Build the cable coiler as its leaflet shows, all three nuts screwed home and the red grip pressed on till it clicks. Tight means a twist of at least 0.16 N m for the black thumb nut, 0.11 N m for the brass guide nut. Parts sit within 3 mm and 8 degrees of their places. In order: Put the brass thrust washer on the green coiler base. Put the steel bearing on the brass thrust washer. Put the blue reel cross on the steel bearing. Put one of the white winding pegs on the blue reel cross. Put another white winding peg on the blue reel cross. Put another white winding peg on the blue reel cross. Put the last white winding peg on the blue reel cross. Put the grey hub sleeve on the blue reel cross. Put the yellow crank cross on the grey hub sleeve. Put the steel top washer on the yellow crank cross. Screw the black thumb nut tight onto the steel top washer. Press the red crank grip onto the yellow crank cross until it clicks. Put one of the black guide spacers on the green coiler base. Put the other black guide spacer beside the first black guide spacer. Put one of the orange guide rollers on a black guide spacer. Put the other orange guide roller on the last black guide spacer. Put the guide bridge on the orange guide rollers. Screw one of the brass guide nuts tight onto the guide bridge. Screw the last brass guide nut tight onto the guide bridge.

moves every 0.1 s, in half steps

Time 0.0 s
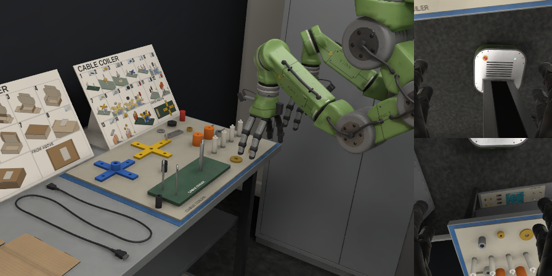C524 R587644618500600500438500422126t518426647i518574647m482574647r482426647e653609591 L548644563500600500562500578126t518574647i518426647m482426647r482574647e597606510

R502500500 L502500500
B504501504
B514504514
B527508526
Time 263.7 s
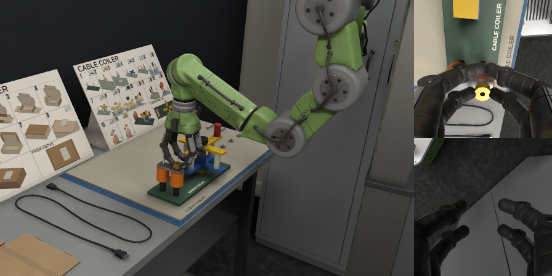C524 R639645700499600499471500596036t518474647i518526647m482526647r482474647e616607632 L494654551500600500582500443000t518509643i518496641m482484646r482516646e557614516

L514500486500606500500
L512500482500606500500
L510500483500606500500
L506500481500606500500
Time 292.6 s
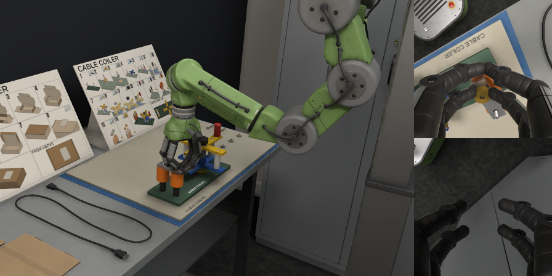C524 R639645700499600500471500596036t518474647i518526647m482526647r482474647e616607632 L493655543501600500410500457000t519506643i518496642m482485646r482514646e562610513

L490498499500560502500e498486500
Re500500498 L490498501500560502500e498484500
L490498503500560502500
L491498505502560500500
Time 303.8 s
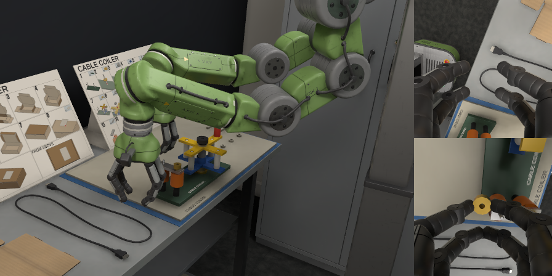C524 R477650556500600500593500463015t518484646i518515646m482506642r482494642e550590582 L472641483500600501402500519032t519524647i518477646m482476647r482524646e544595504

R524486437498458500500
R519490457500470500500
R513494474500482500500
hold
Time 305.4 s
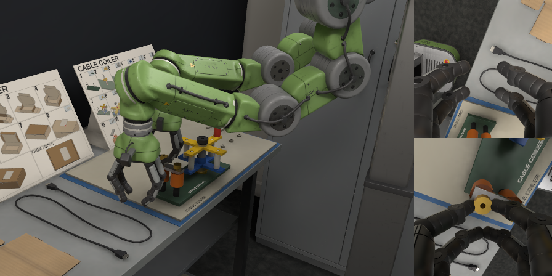C524 R480652549500600500599500487015t518485646i518516647m482506642r482494642e552591579 L472641483500600501402500519032t519524647i518477646m482476647r482524646e544595504

R504510502
R502508502
hold
R504500502
hold
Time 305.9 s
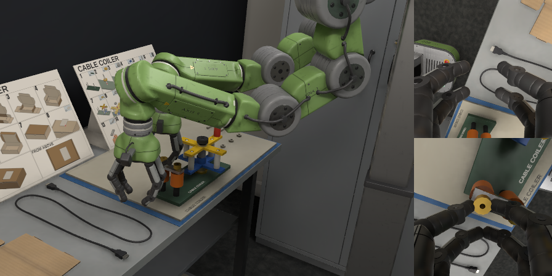C524 R480654549500600500599500487015t518484646i518515647m482506642r482494642e552591579 L472641483500600501402500519032t519524647i518477646m482476647r482524646e544595504

hold
R502498504500510500500
R500496504500528500500
R495496507500562500500
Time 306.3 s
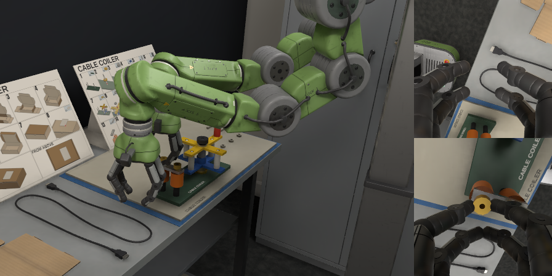C524 R480654550500600500596500471015t518484646i518515647m482506642r482494642e552591579 L472641483500600501402500519032t519524647i518477646m482476647r482524646e544595504

R489498509500594500500
R489498511500608500500
R492496515500610502500
R494498519500610502500
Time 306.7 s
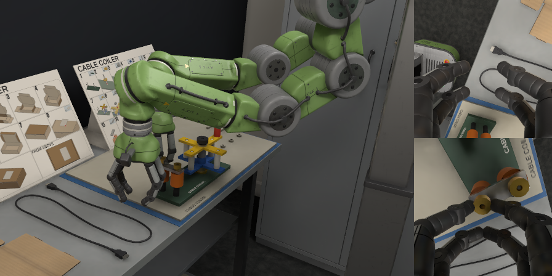C524 R477654552500600500546500411015t518484646i518515647m482506642r482494642e550591579 L472641483500600501402500519032t519524647i518477646m482476647r482524646e544595504

R498498518500612500500
R502498520500612500500t501512495i499482492
R504498520500610500500
R510498519500610500500
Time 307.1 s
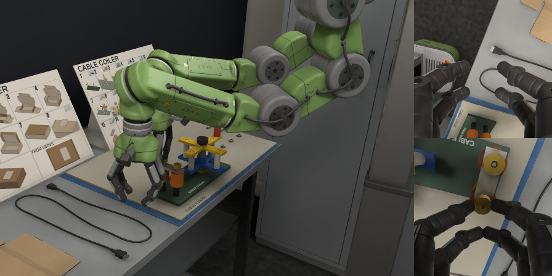C524 R476654556500600500464500407015t518484646i518515647m482506642r482494642e550592581 L472641483500600501402500519032t519524647i518477646m482476647r482524646e544595504

R514498516500610500500
R516498514500610500500
R518498512500608500500
R521498508500608500500
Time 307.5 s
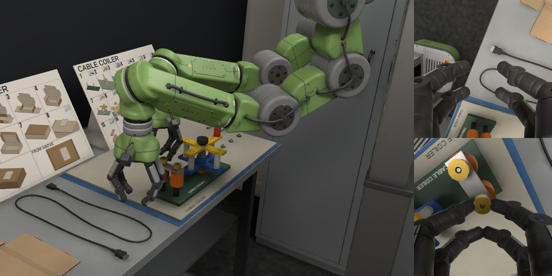C524 R479654559500600500407500464015t519484646i518515647m482506642r482494642e552595583 L472641483500600501402500519032t519524647i518477646m482476647r482524646e544595504

R521498504500602500500
R514498500500564500500
hold
hold
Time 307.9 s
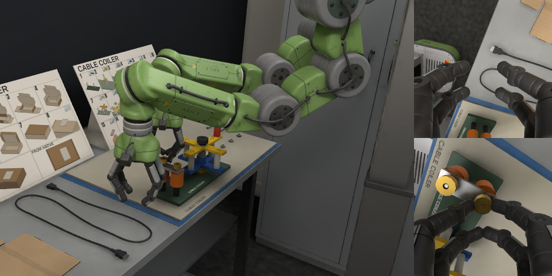C524 R481654559500600500400500502015t519485646i518516647m482506642r482494642e554597584 L472641483500600501402500519032t519524647i518477646m482476647r482524646e544595504

hold
Rt500506498i500490497m500496499r500503499
R502496500500496500500t500501500i500500501m500499500r500501500
R500492500500482500500t500499500i500501500m500501500r500499500
R498492498500464500500t500499500i500501500m500502500r500498500
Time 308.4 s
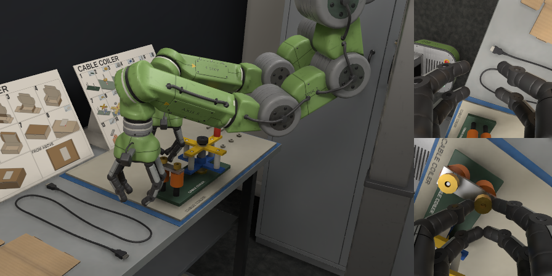C524 R481653559500600500400500493019t518483647i518518648m482507643r482492643e554597584 L472641483500600501402500519032t519524647i518477646m482476647r482524646e544595504

R492494499500434500500t500498500i500501499m500502500r500498500
R488496497500406500500t500497500i500502499m500503500r500497500
R487498494500394500500t500496499i500503499m500503500r500497500
R489498491500392500500m500505500r500496500
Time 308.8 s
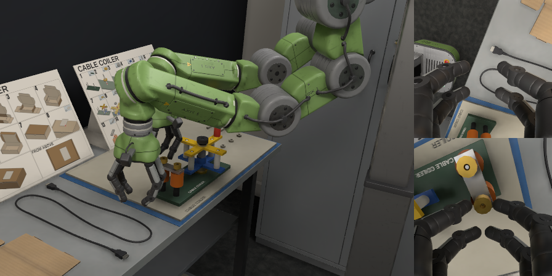C524 R478653557500600500429501430025t518479646i518520647m482510643r482489643e551594583 L472641483500600501402500519032t519524647i518477646m482476647r482524646e544595504

R493496489498392500500t500499500m500508502r500493502
R496496484498392500500m500509503r500492503
R500500484500392502500m500507503r500493503
R502498484500392502500m500505502r500495502
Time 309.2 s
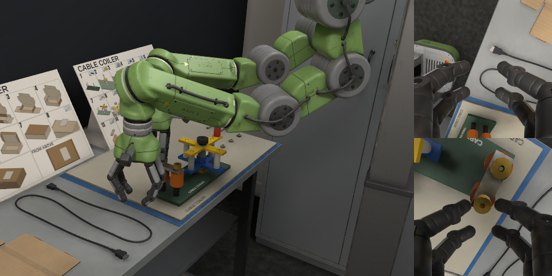C524 R477653554500600500503500400027t518479646i518522647m482519646r482481646e549591581 L472641483500600501402500519032t519524647i518477646m482476647r482524646e544595504

R506498485500394500500r500497501
R508498485500394500500
R512498486500392500500m500501500
R515498490500392500500
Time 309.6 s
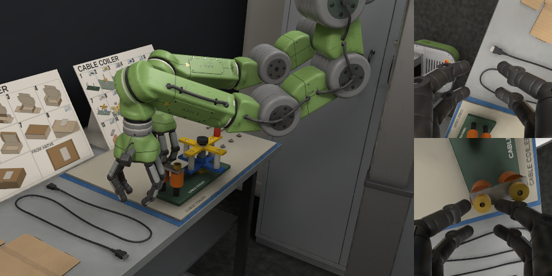C524 R478653551500600500575500434027t518479646i518522647m482521646r482479646e550590579 L472641483500600501402500519032t519524647i518477646m482476647r482524646e544595504

R519502494500392500500r500499500
R518504498500400500500
R512502501500438500500
R506500499498478500500
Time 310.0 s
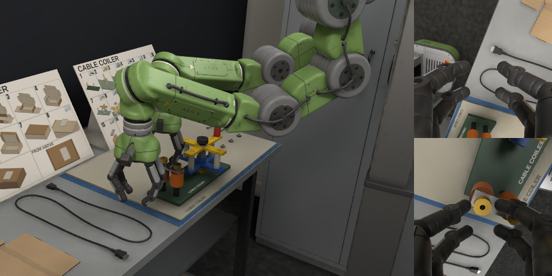C524 R480653550500600500599500486027t518479646i518522647m482521646r482479646e552591579 L472641483500600501402500519032t519524647i518477646m482476647r482524646e544595504

hold
R502498502
Rt500502500i500497500m500498500r500502500
Rt500508500i500492500m500492500r500508500
Rt500501500i500498500m500498500r500502500
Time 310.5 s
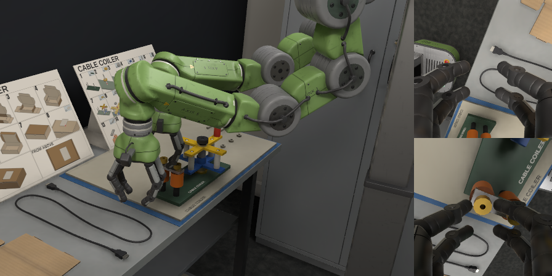C524 R480653550500600500599500487021t518482646i518519647m482519647r482481646e552591579 L472641483500600501402500519032t519524647i518477646m482476647r482524646e544595504

Rt500504499i500493498m500492498r500507498
Rt500508496i500488495m500488495r500512495
R502498502500502502500t500512496i500483494m500484494r500516494
hold
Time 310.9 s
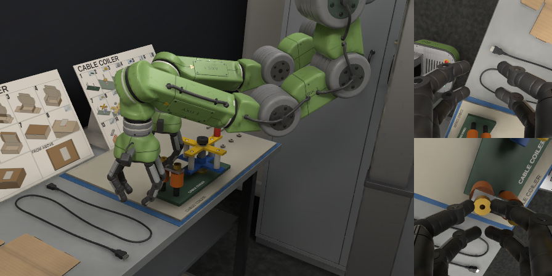C524 R480654550500600500599500486016t518484646i518516646m482507643r482493642e552591579 L472641483500600501402500519032t519524647i518477646m482476647r482524646e544595504

R502498502
R502498502500502500500i500484494
R500498502500516500500
R496498502500536500500t500511496
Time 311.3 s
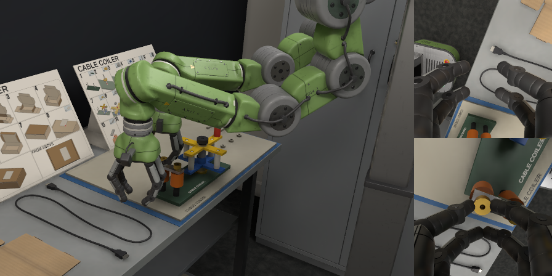C524 R480654550500600500598500481015t518484646i518515646m482506643r482494642e552591579 L472641483500600501402500519032t519524647i518477646m482476647r482524646e544595504

R491498505500568500500
R487498508500598500500
R487498512500610500500
R490498515500612500500
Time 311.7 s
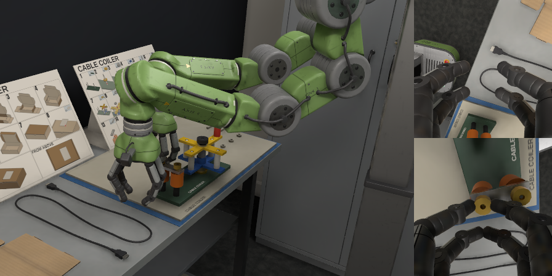C524 R477654551500600500566500425015t518485646i518516646m482506643r482494642e550590579 L472641483500600501402500519032t519524647i518477646m482476647r482524646e544595504

R494498517500612500500
R496498519500614500500
R500498520500614502500
R504498520500612502500
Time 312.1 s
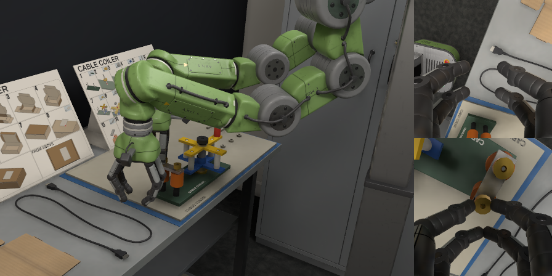C524 R476654555500600500486500401015t518485646i518516646m482506643r482494642e549591581 L472641483500600501402500519032t519524647i518477646m482476647r482524646e544595504

R508498519500612500500
R512500517500614500500
R516500514500614500500
R518498512500612500500
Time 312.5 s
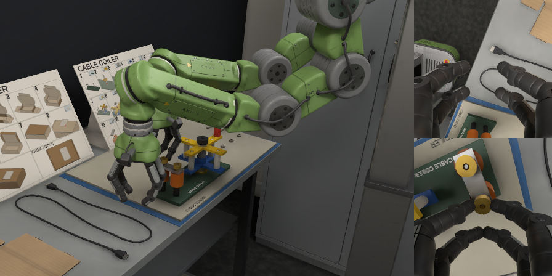C524 R479654558500600500416500446015t518484646i518516646m482506643r482494642e552595583 L472641483500600501402500519032t519524647i518477646m482476647r482524646e544595504

R519500508500612500500
R519500504500606500500
R512498501500566500500
R506500501500522500500
